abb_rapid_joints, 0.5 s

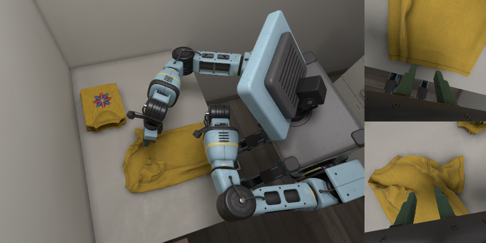R joints 110 33 -71 94 71 -92 75, 599 -150 105, 24 8 -97, -28 -95 -15, 35. L joints 127 -3 -91 105 98 -91 108, 332 -78 100, -3 7 -100, 0 -100 -7, 35. Torso joints 338. Base. Camera 646 238 1053, -21 -40 -89, -95 30 8
T_ROB_R: MoveAbsJ [110.0,32.9,-70.5,94.2,71.4,-92.0,74.6], vmax, fine, tool0;
T_ROB_R: g_MoveTo 35.2;
T_ROB_L: MoveAbsJ [126.7,-3.1,-90.9,105.0,97.6,-91.3,107.9], vmax, fine, tool0;
T_ROB_L: g_MoveTo 35.3;
Set_torso [337.7];
Set_base [0.0,0.0,0.0];

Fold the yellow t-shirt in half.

T_ROB_R: MoveAbsJ [110.0,32.7,-70.6,94.1,71.4,-92.1,74.7], vmax, fine, tool0;
T_ROB_L: MoveAbsJ [126.7,-2.8,-90.8,105.4,97.6,-91.3,108.0], vmax, fine, tool0;
Set_base [0.0,-50.8,0.0];
